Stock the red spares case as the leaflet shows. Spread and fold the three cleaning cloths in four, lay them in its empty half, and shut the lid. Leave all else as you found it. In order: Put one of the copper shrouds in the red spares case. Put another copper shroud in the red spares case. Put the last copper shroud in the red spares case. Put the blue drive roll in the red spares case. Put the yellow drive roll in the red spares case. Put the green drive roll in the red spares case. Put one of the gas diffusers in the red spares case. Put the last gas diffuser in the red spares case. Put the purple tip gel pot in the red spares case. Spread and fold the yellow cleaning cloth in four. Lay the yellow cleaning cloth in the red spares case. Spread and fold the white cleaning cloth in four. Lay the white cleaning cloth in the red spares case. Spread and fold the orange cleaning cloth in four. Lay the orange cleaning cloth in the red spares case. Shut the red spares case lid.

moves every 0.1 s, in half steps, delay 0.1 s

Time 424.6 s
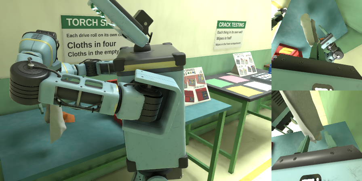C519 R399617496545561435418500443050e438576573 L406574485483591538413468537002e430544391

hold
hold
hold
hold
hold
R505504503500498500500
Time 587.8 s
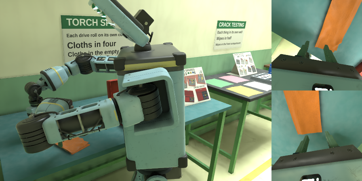C519 R380648519512599505455510411055e432566557 L421648480493598521545484588050e431584393

R509486533497468505500 L489494504498472491500
R511486533497470505500 L489494504500472492500
R515490530497470505500 L487494503499472494500
R524496522497472505500 L487496503497472493500
R529500517497472505500 L487498503498474491500
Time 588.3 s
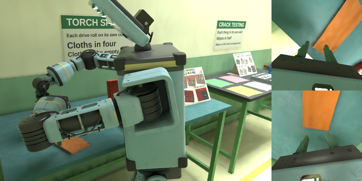C519 R383645528506600504482505402055e436562570 L418647481496598518519483597050e430584396

R531502516497472505500 L487500503498474491500
R531500516497472505500 L487500503499474494500
R532500514497472505500 L487500503499474494500
R532500514497472505500 L487500503497474493500
R531500516497472505500 L487502503498474491500
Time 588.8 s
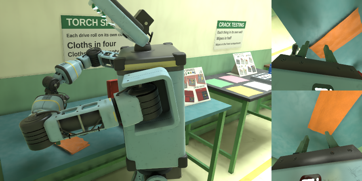C519 R391645532499600502509502400055e442560581 L414646482499599516493484598050e430585399

R531500516497472505500 L487500503500474492500
R531502516497472505500 L487500503499474494500
R532502505497472505500e521494523 L486500505497474493500
R532504493497470503500 L488502507498474491500
R532504485497470505500 L488502509499474494500
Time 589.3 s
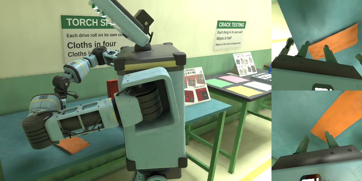C519 R399645536495600498532500405055e450559590 L411647483502599514470487595050e430586402

R533508483497472505500 L487504513499474494500
R533506483497472505500 L488502518497474493500
R535506484497472505500 L487504520498474491500
R535506484497472505500 L488506518498474491500
R535506482497472505500 L488504518499474494500
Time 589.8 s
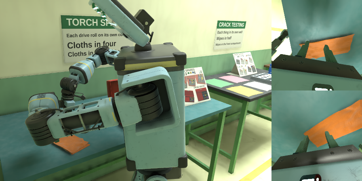C519 R409647531491599492559499419055e453560594 L407647487506599513445492583050e430587408

R528510476497476503500 L487504520499474494500
R522516468500482502500 L487504520497474493500
R517520461500484502500 L490510535498474491500
R516520459497486503500 L492518553500474492500
R511514470498490501500 L495518548499480496500
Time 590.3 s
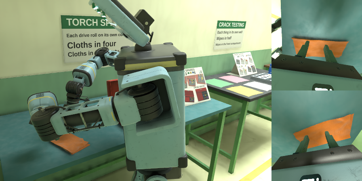C519 R415650525489599488573500432055e452562593 L404648492509599513428497569050e431588417

R505506487 L498508524
L499500504
hold
hold
hold
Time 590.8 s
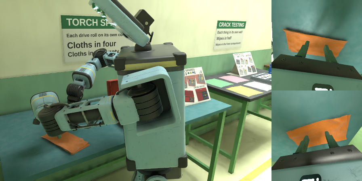C519 R417652520489598487577500437055e450563591 L403651500511598514420500560050e432589425

R503516505500498502500e500502500 L503514505
R504530507 L506530508502500499500
R504534507498496501500 L508536508
R505532505 L507532506
R503530503 L505528505500500498500
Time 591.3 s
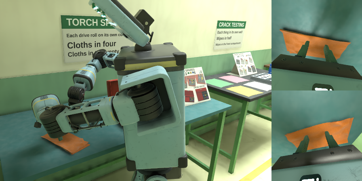C519 R418656521488598486578500438055e450565591 L403655501511598515420500560050e434591426

R500526500 L503526505
R497524497 L503524503
R497520495 L503522503
R499512498
R500504500 L500504500
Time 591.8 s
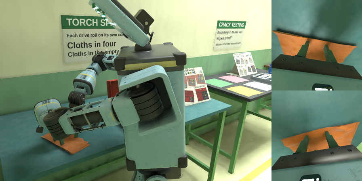C519 R418663521488598485579500438055e449569589 L405662502512598515420501560050e436594428

hold
hold
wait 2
R500502500 L500502500
R498504500 L500506500
R499506498 L501508502
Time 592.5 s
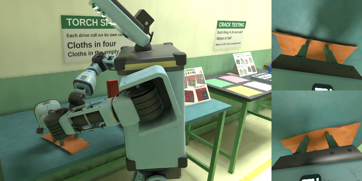C519 R418665521488598485579500438055e449570589 L405664502512598515420500560050e436595429

R500506498 L501506502
R500506500 L502508500
R500508500
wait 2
R500506502
hold
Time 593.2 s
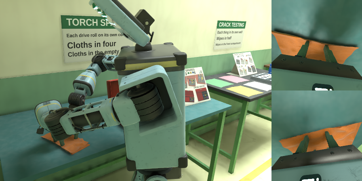C519 R418665520489598485579500439055e449570589 L405664503511598516420500560050e436595429

hold
R500506502500500502497 L502506500500500500497
hold
L500504500500500500497
R500504502
L500506500500500498497
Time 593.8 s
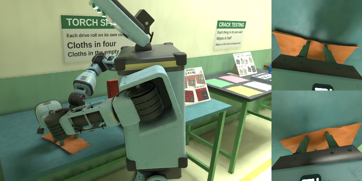C519 R418665520488598485579500439055e449570589 L405664503511598516420500560045e436595429

R500506500
R500506500500500500497 L500504498500500500497
hold
R500506502502500500497 L498506500498500500497
hold
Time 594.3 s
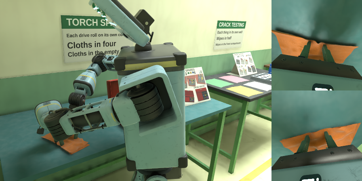C519 R418665520488598484579500439047e449570589 L405664503511598516420500560037e436595428

R500506502500500500497 L500506500500500500497
hold
R500506502500500500497 L500506498500500500497
hold
R500506502502500500497 L500508498499500498497
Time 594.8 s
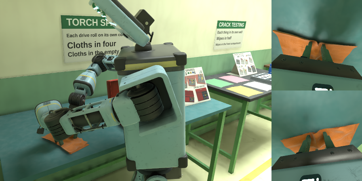C519 R418665520488598484579500439042e449570589 L405664503511598516420499560031e436595429

hold
R500506502500500500497 L500506500500500500497
R500508502
R500508502500500500497 L500506498500500500497
R500506502
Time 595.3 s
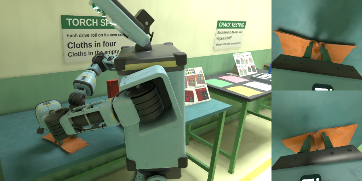C519 R418665520488598484579500439037e449570589 L405664503511598516420500560026e436595429

R500506502500502500497 L500508500500500500497
hold
R500506502502500500497 L500506498498500500497
hold
R500508502500500498497 L498508500500500498497
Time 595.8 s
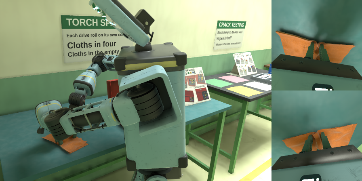C519 R418665520488598485579500439029e449570589 L405664503511598515420500560019e436595429

hold
R500506502500500500497 L500506498500500500497
hold
R500508502500500500497 L500508500498500500497
hold
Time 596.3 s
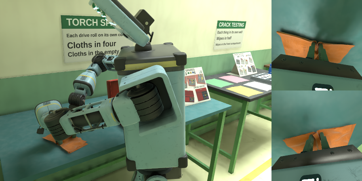C519 R418665520488598485579500439021e449570589 L405664503511598516420500560011e436595429

R500506502500500500497 L500506498500500500497
hold
R500506502502500500497 L498508500500500498497
hold
R500508502500500500497 L500508498
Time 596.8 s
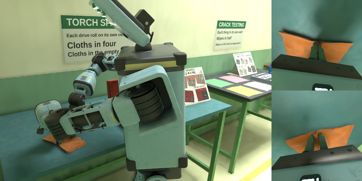C519 R418665520488598485579501439016e449570589 L405664503512598516420500560004e436595429

L500506498
R500506502500500498497
L500508498498500500507
R500508502500500500497
hold
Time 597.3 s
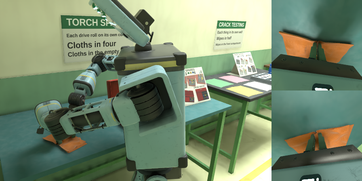C519 R418665520488598485579500439012e449570589 L405664503512598515420500561004e436595429

hold
R500506502
hold
L500506498
hold
R500508502
hold
L500508498
R500506502
hold
hold
R500508502
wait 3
R501506502
hold
R500508502
hold
hold
R500508502500502500496 L500508498500498500504
hold
R501506502
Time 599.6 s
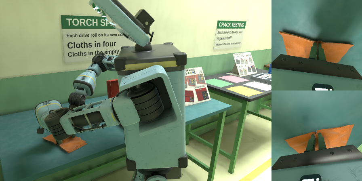C519 R418665520488598484579500439011e449571589 L405664503511598516420500560004e436595429

hold
R500508502
L500506498
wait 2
R500500502502500499490 L500498498498500500490
R501492502 L500492498
R500486500 L498484500
R500482500 L500480500
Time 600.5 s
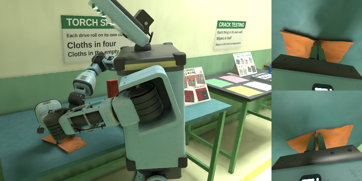C519 R418665520488598485579500438010e449570589 L405663503511598515420500560003e436595428

R500482500 L502482500
R500484500 L500486500
R502490500 L500492500
R502498500 L500498500
hold
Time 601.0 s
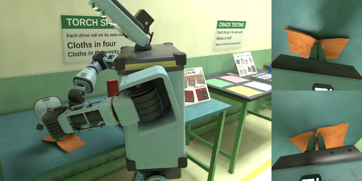C519 R418660520488598485579500438010e450568590 L405659503511598515420500560003e435593427

hold
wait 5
R500500500500500500522
hold
hold
L500502500
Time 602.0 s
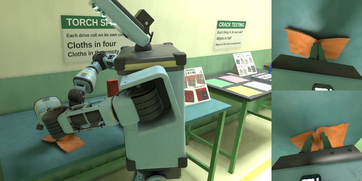C519 R418660520488598485579500438032e450568590 L405659503511598515420500560003e435593428

R500502500
hold
R500508500
R500514500
R500520500
R500522500
